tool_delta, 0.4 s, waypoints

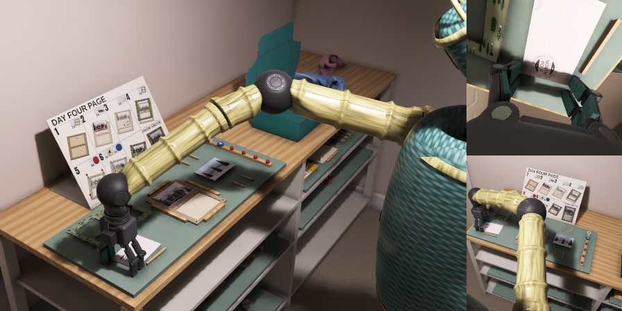R -266 1017 1126, 1 100 0, 89 0 -46, 83. Camera 1044, 1 52 86, 100 -3 0

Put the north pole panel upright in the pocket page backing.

R503490500500501511493
